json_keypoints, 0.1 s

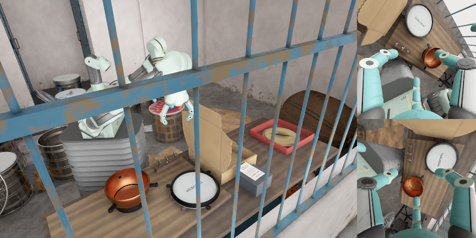R 449 -351 435, -9 37 -93, 24 -89 -38, 88, tips 0 -52 147, 45 26 147, -45 26 147. L 396 -160 433, 10 -35 -93, 25 -90 36, 87, tips 0 52 146, 45 -26 147, -45 -26 147. Base. Camera 493 -1131 822, -3 89 -46, 100 1 -6
{"right": {"points": [460.7, -394.8, 546.3, 436.2, -302.6, 455.7, 462.5, -398.9, 414.8], "thumb": [0.0, -52.1, 146.5], "index": [44.8, 25.8, 146.5], "middle": [-44.9, 26.3, 146.6]}, "left": {"points": [384.1, -118.0, 544.7, 409.3, -208.2, 452.4, 382.9, -111.6, 413.4], "thumb": [0.0, 51.5, 146.3], "index": [45.0, -25.9, 146.6], "middle": [-44.9, -25.8, 146.7]}, "base": [0.0, 0.0, 0.000]}

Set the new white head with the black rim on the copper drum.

{"right": {"points": [479.9, -426.9, 490.4, 450.9, -336.7, 399.1, 481.8, -432.2, 358.9], "thumb": [0.0, -51.8, 146.9], "index": [45.2, 25.8, 146.4], "middle": [-45.2, 26.5, 146.6]}, "left": {"points": [389.6, -154.4, 488.6, 419.3, -243.6, 396.6, 388.3, -148.3, 357.2], "thumb": [0.0, 52.3, 146.4], "index": [45.4, -25.7, 146.5], "middle": [-45.1, -25.8, 146.6]}, "base": [-0.2, -0.2, 0.000]}
